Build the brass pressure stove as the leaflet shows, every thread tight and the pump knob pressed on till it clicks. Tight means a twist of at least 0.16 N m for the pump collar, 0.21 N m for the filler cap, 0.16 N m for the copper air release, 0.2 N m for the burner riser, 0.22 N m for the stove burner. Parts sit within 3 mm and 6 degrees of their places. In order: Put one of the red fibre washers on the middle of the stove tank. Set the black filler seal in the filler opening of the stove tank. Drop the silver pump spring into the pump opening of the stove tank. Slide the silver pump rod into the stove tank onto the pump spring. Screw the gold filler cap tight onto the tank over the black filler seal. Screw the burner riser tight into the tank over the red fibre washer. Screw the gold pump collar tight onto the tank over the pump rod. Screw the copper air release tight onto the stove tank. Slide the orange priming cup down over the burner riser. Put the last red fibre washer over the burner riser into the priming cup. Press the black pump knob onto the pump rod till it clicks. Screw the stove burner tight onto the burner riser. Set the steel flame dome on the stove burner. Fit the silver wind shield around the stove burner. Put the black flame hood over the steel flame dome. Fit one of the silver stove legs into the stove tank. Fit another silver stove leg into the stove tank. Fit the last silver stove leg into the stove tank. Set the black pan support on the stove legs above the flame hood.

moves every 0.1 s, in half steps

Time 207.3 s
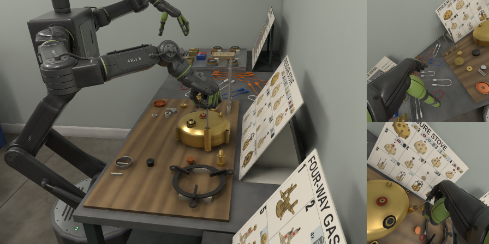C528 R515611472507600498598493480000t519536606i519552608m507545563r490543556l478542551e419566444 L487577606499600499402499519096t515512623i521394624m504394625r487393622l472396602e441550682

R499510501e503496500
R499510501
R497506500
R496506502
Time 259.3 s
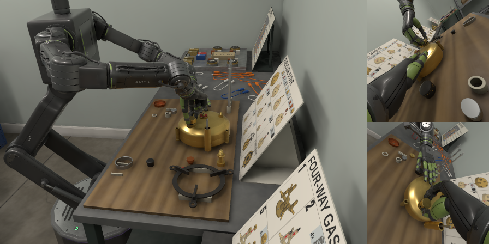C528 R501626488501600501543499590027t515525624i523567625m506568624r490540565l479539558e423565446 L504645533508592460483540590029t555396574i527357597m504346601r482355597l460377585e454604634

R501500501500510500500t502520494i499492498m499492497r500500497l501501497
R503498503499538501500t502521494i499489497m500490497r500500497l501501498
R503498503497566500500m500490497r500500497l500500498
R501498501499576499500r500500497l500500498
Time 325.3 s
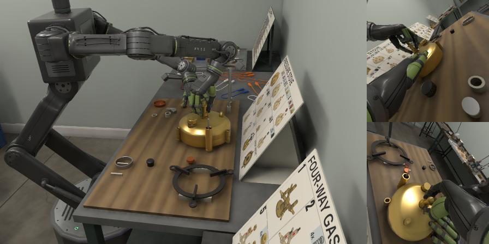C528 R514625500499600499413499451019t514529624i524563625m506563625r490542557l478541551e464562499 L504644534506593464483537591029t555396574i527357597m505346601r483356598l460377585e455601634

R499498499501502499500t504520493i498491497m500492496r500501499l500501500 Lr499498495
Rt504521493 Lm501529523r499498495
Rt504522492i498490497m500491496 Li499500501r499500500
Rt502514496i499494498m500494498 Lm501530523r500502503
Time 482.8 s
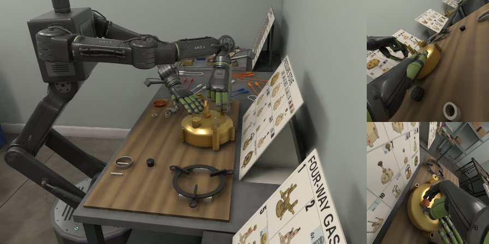C528 R531625506500600499472499404018t516530624i524563625m506563625r490542556l478542551e465571507 L495645529517593467458537583030t555396574i527356596m505346601r482355598l460377585e456598638

hold
hold
R497498500500496500500t501515496i499493498m499493498r500501500 Lr500501501
R496498499500486500500t500504499i500498499m500498499r500501500
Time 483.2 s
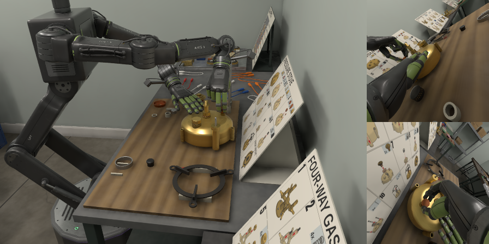C528 R531625506500600499473499404018t516530624i524563625m506563625r490542556l478542551e465571506 L495645529517593467458537583030t555396574i527356596m505346601r482355598l460377585e456598638

R497498497500460500500t500498500i500501500m500501500r500499500
R499498499501436501500t499497500i500503500m500504500r500499500e481496419 Lr500502502
R499498499501422501500t499495500i500505500m500506500r500499501l500500501
R499500499500410500500t499495500i499506500r500499504l501499504
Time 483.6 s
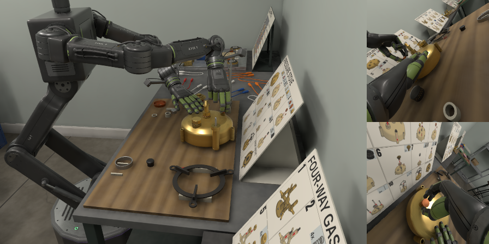C528 R531624506500600499514500401026t516527624i525567625m506567625r490542556l478542551e461571491 L495645529516593467458537583030t555396574i527356596m504346601r482355597l460377585e456597638

R499502499500404500500i499503500l500499503
R500500500500402500500t500499500r500499507l501498505e454494413
R500498500501400501500l500500503
R500498500503400500500r500500504l500500503
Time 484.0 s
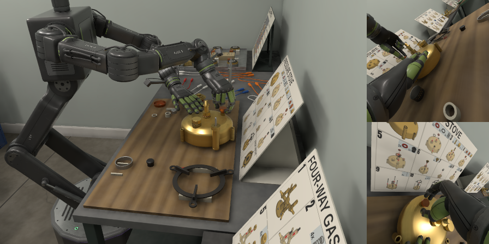C528 R530624506500600499577500436032t515523624i524570625m506570625r490540564l478540556e452570472 L495645529516593467458537583030t555396574i527356596m504346601r482355597l460377585e456597638

R499500501503400500500r500500502l500500502e451494435 Lr501502502
R500498500501400499500
R500498500501406499500e468492464
R503496500503416500500l501500501
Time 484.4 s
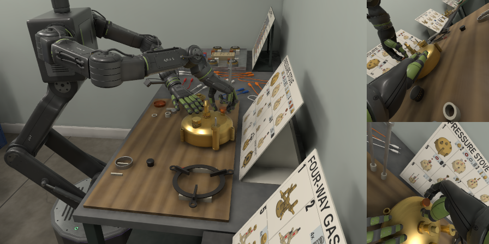C528 R529625506500600499600500496032t515524624i524570625m506570625r490540566l478540558e443569461 L495645529517593467458537583030t555396574i527356596m504346601r482355597l460377585e456597638

R503496500503424500500
R503496500501426499500
R501498499501428499500l500499501
R500498500500426500500
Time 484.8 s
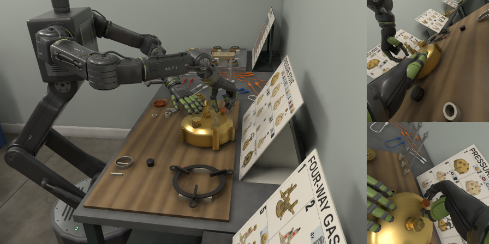C528 R530625505500600500583500556032t515524624i524570625m506570625r490540566l479539559e443571461 L495645529517593467458537583030t555396574i527356596m504346601r482355597l460377585e456597638

R501498501500420500500
R501498501500416500500
R499500501501438499500 Lr500502503
R497498503501472499500
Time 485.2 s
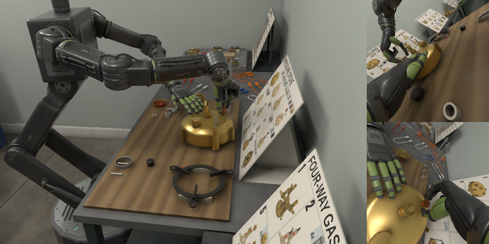C528 R530625505501600501542499591032t515524624i524570625m506570625r490540566l478539560e450574470 L495645529517593467458537583030t555396574i527356596m505346601r483355597l460377585e456597638

hold
Lr500501502
Lr500501501
Lr501502502
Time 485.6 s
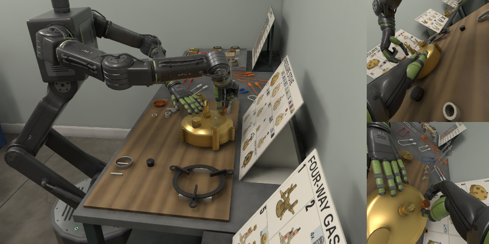C528 R530624505501600501540499592032t515524624i524570625m506570625r490540566l478539560e450574471 L495645529517593467458537583030t555396574i527356596m504346601r482355598l460377585e456597638

R503500500 Lr501503503
R503500500 Lr500501501
hold
hold
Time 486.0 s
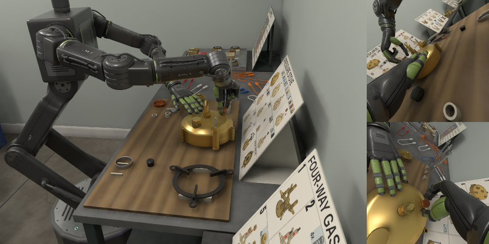C528 R530625504501600501540499592032t515524624i524570625m506570625r490540566l478539560e451574471 L495645529517593467458537583030t555396574i527356596m504346602r483356598l460377585e456597638

R503498500t500508500i500492500m500492500 Lr500501500
R503500500500506500500t500511500i500488500m500489500 Lm500527522r500501500
R501500501499534501500t500511500m500490500 Lr500501499
R500500500499564501500t500505498i499499499m500501499l501500499 Lr500501499
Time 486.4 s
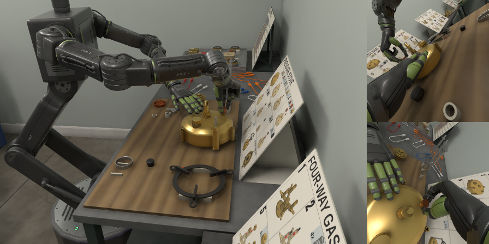C528 R531624505500600500555500584020t514528625i524563626m506562626r490540566l478539560e449574469 L495645529517593467458537583030t555396574i527356596m504346602r482356598l460377585e456597638

R499500499500576500500t502516494i498496497m500498497r500500497l501500498 Lr500500498
R499500501501576499500t504524491i498491496m499493495l501500497e468478461 Lr500499497
R500498503501576499500t504522492i498489496m499491496r500500497 Lr500499496
R502498504501576499500t504523492i498487496m499490496r500500497l501500497e489490488 Lr500498495
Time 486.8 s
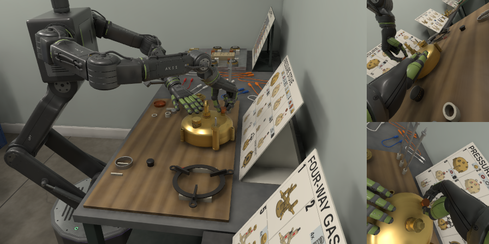C528 R530625505500600500588500547018t514531623i524564625m506562624r490540563l479539557e443570461 L495645529517593467458537583030t555396574i527356596m504346601r482354597l460377585e456598638

R502498504500570500500r500500497 Lm501528522r500497494
R503498503500562500500m500491497r500500497l500501498 Lm501528522r500500499
R503498503500556500500r500501497l500500498 Lr500502503
R503498503500552500500 Lm501529522r500504506
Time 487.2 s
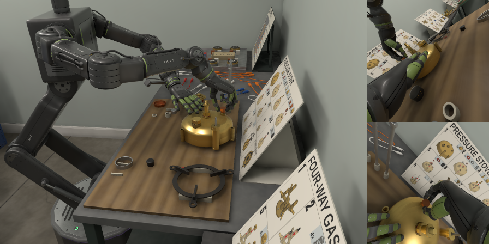C528 R530625505501600500600499498017t513530624i523563625m505561624r490540559l479539554e443570461 L495645529516593467458537583030t555396574i527356596m504346601r482354595l460377585e456597638

R503498503500552500500t506524491m500492497r500501498l500501498
R501498501500554500500 Li499500501m501529523
R503498503499554501500 Lr500501502
R503498503499554501500r500501499l500501499 Li500501501
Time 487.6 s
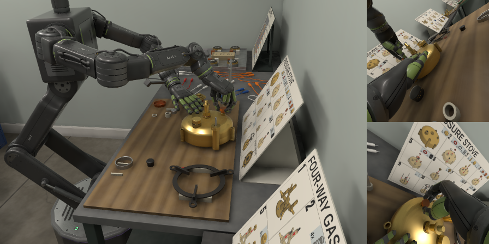C528 R530625506500600499592499460017t512530624i524563625m505562624r490541557l479540552e447571466 L495645529517593467458537583030t555396574i526356596m504346601r482355597l460377585e456597638

R503498503500554500500 Li500499499m502529523
R503498500500554500500 Li500500499r500501501
R503498500499554501500t510524491r499501499l500501499 Li500501501
R503498500499554501500 Li500501501
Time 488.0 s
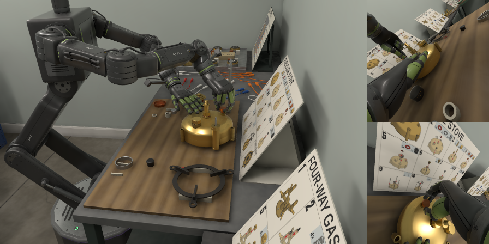C528 R531625506501600499570499429017t508530623i524562625m505562625r490542556l478542551e453572473 L495645529516593467458537583030t555396574i527356596m504346601r482355597l460377585e456597638

R500498500500546503500t513525491r500501499e524496540 Lr500501502
R500498500501532501500e519484527 Lm501529523
R501498501500522500500t515524491 Li500501501
R501496501499520501500
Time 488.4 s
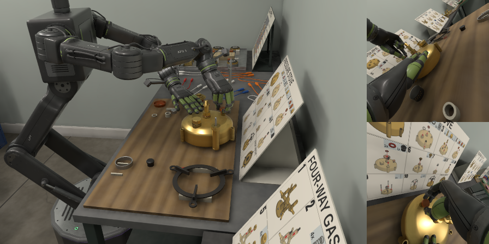C528 R531625506501600499555499416015t508531623i524562625m505561624r490543556l478542551e456570479 L495645529516593467458537583030t555396574i527356596m504346601r482354597l460377585e456598638

R500498500500494500500t517524491i498489496 L500498500500500500500
hold
R500498500t518525491 Lr500499498
Lr500498497
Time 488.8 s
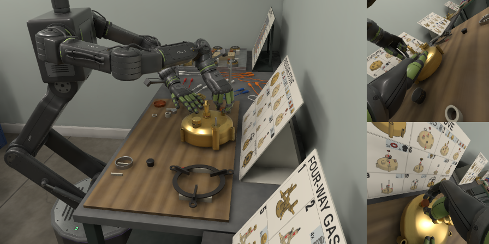C528 R531625506501600499557499418015t510531623i524562625m505560624r490543556l478542551e455571478 L495643528519591463459541581025t555396574i527357597m505355610r482356599l460377585e456599639

Lm501518512r500498498
R499498501500500500500t517525490i497487495m500494497 Lm501517512
Lm501515511
Lm501514510r500499499
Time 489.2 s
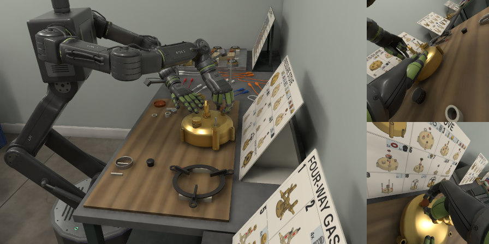C528 R530625506502600499558498419015t511531623i524563625m505560624r490543556l478542551e455571477 L495643529518591464459541581026t555396574i527357597m505354609r482354596l460377585e456599639

R501498501 Lm500513509
Rt511516495i498491497m500496498 L497510503m500511509
R503498503t503504500i499498500m500499500 L497492503m500511509r500500499
R504494501500504503500t500498500i500501500m500501500 L497470503m500513510
R503480503t501497500i500504500m500504500 L499442504m500510508
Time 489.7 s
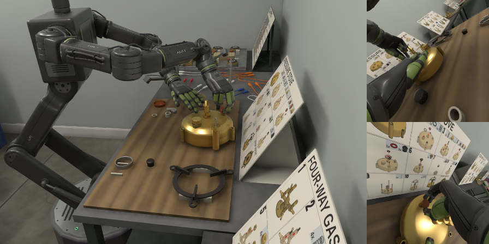C528 R531625505501600499557499418020t509527624i524563625m505561624r490543556l478542551e455570478 L495639529517592466458538582021t555396574i527357597m505363617r482356599l460377585e457597639

R496462504501500501500t502495500i500507500m500507500r500500501l500500501 L498422514504496504500m500503503r500499498
R480442504501496501500t505493500i500508500m500510501r500500503l500498504 L492414542505486507500m500490493r500499498
R458436502499492501500t504494500m501508501r500499504l500499503 L488424570508478509500m500486488e503456554
R432436504500486500500r500498507l500499504 L485440589511472512500m500489489
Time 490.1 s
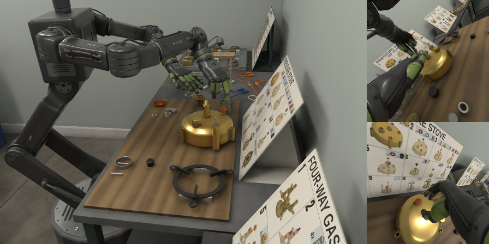C528 R526613506501600499561499421036t514521624i524572625m506571625r490542559l478541554e454566474 L494623540516595472447532578026t555396574i527357597m505353609r483358601l460377585e459588646

R411446507500480500500t501500501r500499504l500500503 L487454598511468515500m500494494
R401456509499476501500t501500501r499501503l501498505e456480442 L486466603511466515500m500495494
R397468513500474503500m500501500r500500502 L488472604511466515500r500497497
R395474516500472503500r500499503 L489476603511464515500
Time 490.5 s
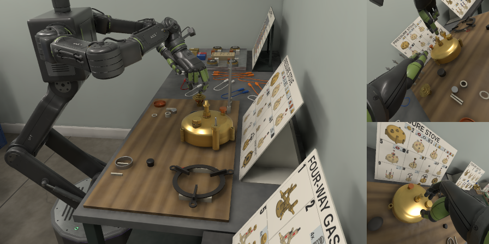C528 R505605508502600500574498433037t515521625i524572625m506572625r490541564l478539559e444562461 L491616562511598482426520564029t555396574i527357597m505347602r483356599l460377585e455582660

R395480522500472503500 L490480601511464515500r500497496
R397486531500470503500e464490468 L489482603512466513500r500498497e476468554
R403494542500466503500 L489480603512466513500r500500499e473466554
R410498556500464503500 L488480604512466516500e470466551
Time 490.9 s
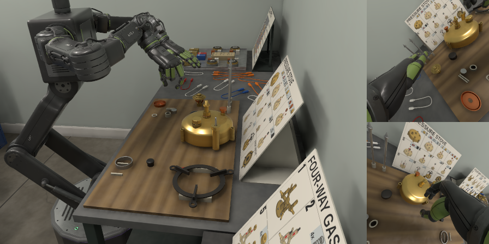C528 R483602515502600500588498452037t515521625i524572625m506573625r490540566l479539559e436561454 L489612584505600492410508543029t555396574i527357597m505347602r483355597l460377585e449576672

R419504573500464503500 L489480603511466515500r500501501
R434512586500466503500 L490482595509468514500
R447516595500466503500 L491480583508474512500
R462520600500466503500 L494478561508480509500
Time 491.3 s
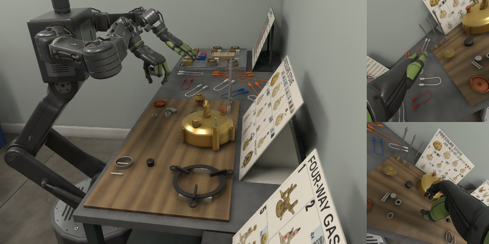C528 R470605533501600500597499476037t515521625i524572625m506573625r490540566l479539559e442562460 L486608603496600498403497523029t555396574i527357597m505347602r483355597l460377585e442571682

R475526601500468500500 L496478537506488505500
R483532600500472500500e563512577 L497486516
R490538598501474501500 L499494504501498501500
R496544595501476501500
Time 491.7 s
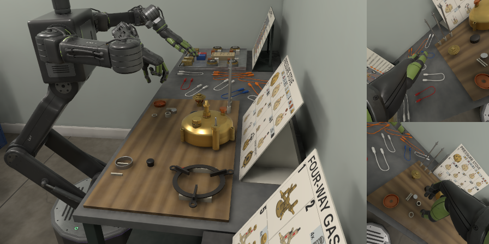C528 R467613554500600500600500497037t515521625i524572625m506573625r490540566l479539559e455565477 L486606606494600500402494519029t555396574i527357597m505347602r483355597l460377585e440569683

R498552589500476500500
R499562582501478499500
R500570569501482499500e516540557
R499574550501488499500e508540539
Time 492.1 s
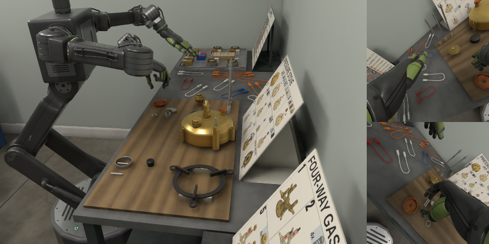C528 R467627571501600499599500512037t515521625i524572625m506573625r490540566l479539559e461573492 L486606606494600500402494519029t555396574i527357597m505347602r483355597l460377585e441569683

R499570531501492499500e501540523
R499556513e496536510
R499538501e496524499
R499526499e497514497
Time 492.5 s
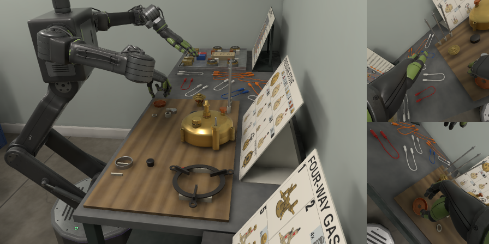C528 R467638574501600500599499514037t515521625i524572625m506573625r490540566l479539559e461580496 L486606606494600500402494519029t555396574i527357597m505347602r483355597l460377585e441569683

R500516497
R499506499
hold
R499498499
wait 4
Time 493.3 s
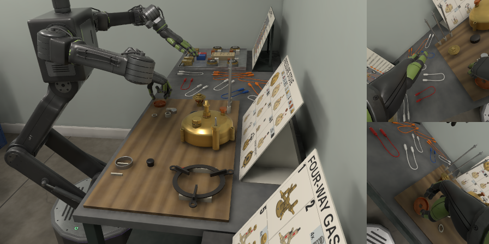C528 R467640574501600500599499514037t515521625i524572625m506573625r490540566l479539559e461581496 L486606606494600500402494519029t555396574i527357597m505347602r483355597l460377585e441569683

R497498497
hold
R497498497
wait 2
Rt500498500i500503501m500502501
Rt500486500i500515501m500514501
Rt500483500i500517500m500517500
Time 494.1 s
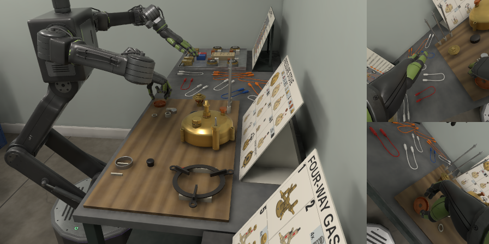C528 R467640574501600500599499514046t515517625i524578626m506577626r490540566l479539559e461581496 L486606606494600500402494519029t555396574i527357597m505347602r483355597l460377585e441569683

hold
hold
hold
hold
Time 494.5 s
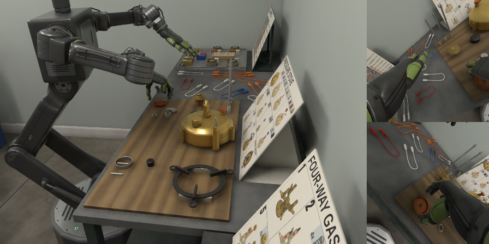C528 R467640574501600500599499514072t515503625i524590625m506590625r490540566l479539559e461581496 L486606606494600500402494519029t555396574i527357597m505347602r483355597l460377585e441569683

R497506497
R497518497
R497526497
R497524497
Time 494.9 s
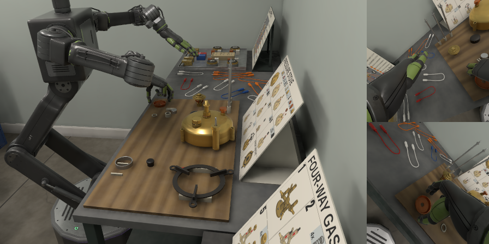C528 R466644574501600500599499514072t515503625i524590625m506590625r490540566l479539559e460584496 L486606606494600500402494519029t555396574i527357597m505347602r483355597l460377585e441569683

R497520497
R499514499
R499508499
R499502499
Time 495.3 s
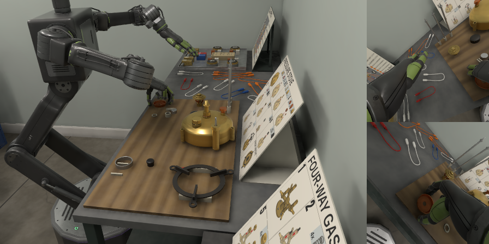C528 R466647574501600500599499514072t515503625i524590625m506590625r490540566l479539559e460586496 L486606606494600500402494519029t555396574i527357597m505347602r483355597l460377585e441569683

hold
hold
Rt500504500i500495500m500495500
Ri500494500
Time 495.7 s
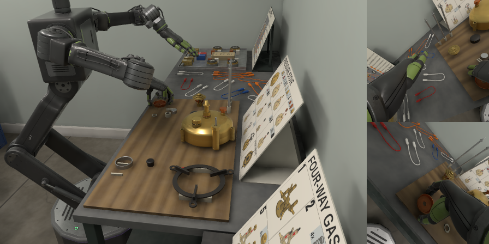C528 R467647574501600500599499514068t515505625i524587625m506588625r490540566l479539559e460586496 L486606606494600500402494519029t555396574i527357597m505347602r483355597l460377585e441569683

Rt500504500i500494500m500495500
Rt500504500i500495500m500495500
Rt500504500i500495500m500495500
Rt500504500i500495500m500495500
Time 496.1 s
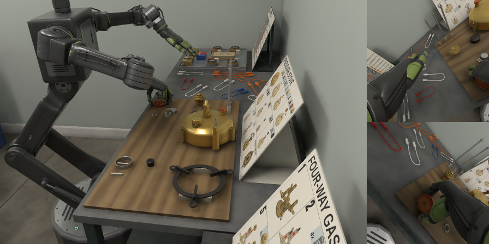C528 R467647574501600500599499514056t515510625i524581625m506582625r490540566l479539559e460586496 L486606606494600500402494519029t555396574i527357597m505347602r483355597l460377585e441569683

Rt500504500i500495500m500495500
Rt500504500i500499500m500495500
Rt500499500m500495500
Rt500502500i499499500m500499500
Rt500508499i499495499m500497499r500500499l500501499
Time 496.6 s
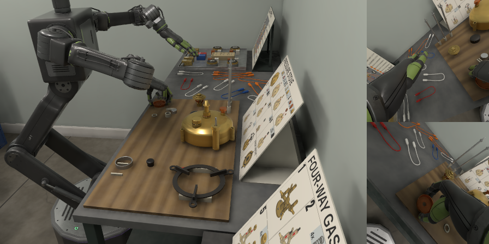C528 R467647574501600500599499514054t515510625i524579625m506578625r490540566l479539559e460586496 L486606606494600500402494519029t555396574i527357597m505347602r483355597l460377585e441569683

Rt501516498i499492499m500495498r500500497l501500497
Rt501517498m500493498l501501497
Rt501517498i499491499m500492498r500500497
R499490499m500492499r500500497l501500498
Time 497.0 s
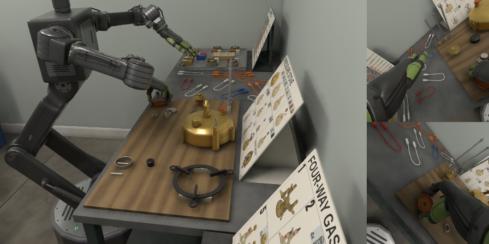C528 R466647574501600500599499514050t515513624i524578625m506577625r490540562l479540556e460586496 L486606606494600500402494519029t555396574i527357597m505347602r483355597l460377585e441569683

R499478499l500500498
R500462497r500500497l500500498
R501446493e508464491
R510428480t501517498r500501497l500501498e506448476
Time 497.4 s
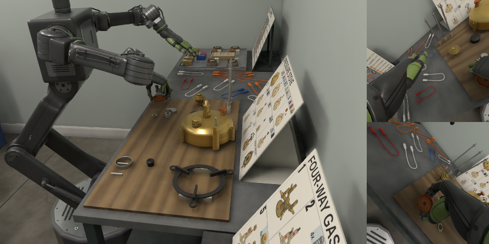C528 R467638573501600500599499514050t515512624i524577625m506577625r490540559l479540554e461582495 L486606606494600500402494519029t555396574i527357597m505347602r483355597l460377585e441569683

R522416463
R534418444
R541424430r499501498l500501498
R549436421
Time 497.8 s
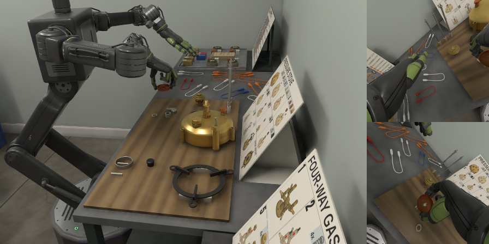C528 R475621560501600500599499514050t515512624i524577625m506577625r490541557l478541551e458570482 L486606606494600500402494519029t555396574i527357597m505347602r483355597l460377585e441569683

R553446416500498500500e451458414
R554456412r500502499e446464420
R557462409 L497498500
R560468409
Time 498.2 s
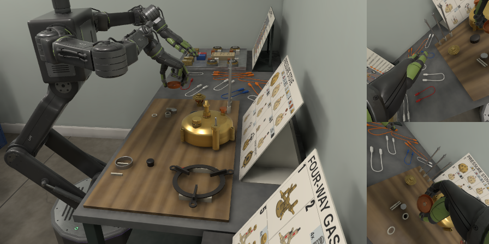C528 R488613541501600500599499515050t515512624i524577625m506577625r490543555l478541551e446563464 L486606606494600500402494519029t555396574i527357597m505347602r483355597l460377585e441569683

R560472409
R560478406
R558480407
R558484407e464492474
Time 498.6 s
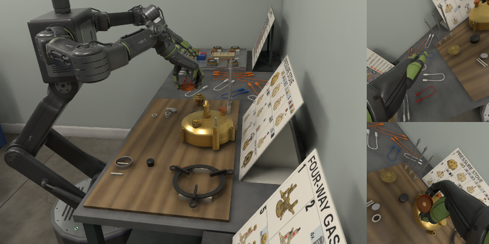C528 R501608521500600500599500515050t515512624i524577625m506577625r490543555l478541551e435562454 L486606606494600500402494519029t555396574i527357597m505347602r483355597l460377585e440569683

R558488407
R556490413
R551492422
R538498443
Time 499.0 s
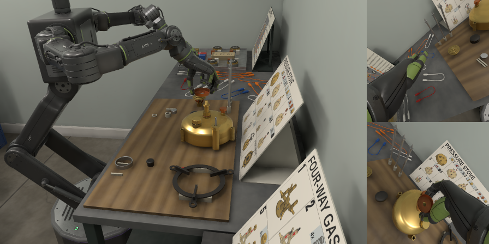C528 R513607503500600500599500515050t515512624i524577625m506577625r490543555l478541551e431562450 L486606606494600500402494519029t555396574i527357597m505347602r483355597l460377585e440569683

R522504463
R507508483
R501510496
R499508501
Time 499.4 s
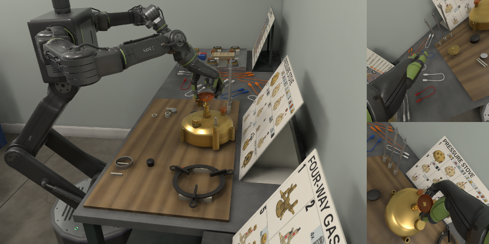C528 R515609500501600500599499515050t515512624i524577625m506577625r490543555l478541551e430563450 L486606606494600500402494519029t555396574i527357597m505347602r483355597l460377585e440569683

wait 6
R497496503
hold
R497496503
hold
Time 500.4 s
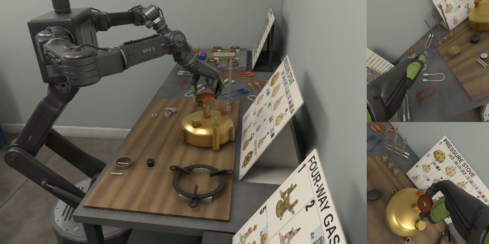C528 R515610500501600500599499514050t515512624i524577625m506577625r490543555l478541551e430563450 L486606606494600500402494519029t555396574i527357597m505347602r483355597l460377585e440569683

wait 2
R499502501
R497506503
R497508503
R499506501
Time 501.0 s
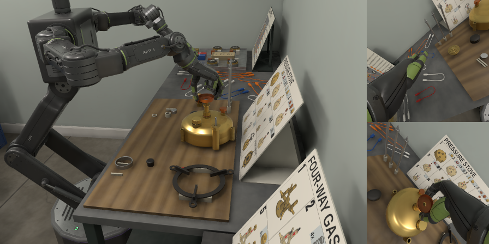C528 R515611501501600500599499514050t515512624i524577625m506577625r490543555l478541551e430563450 L486606606494600500402494519029t555396574i527357597m505347602r483355597l460377585e440569683

R499506501
R497508500
R497508500
R497508500
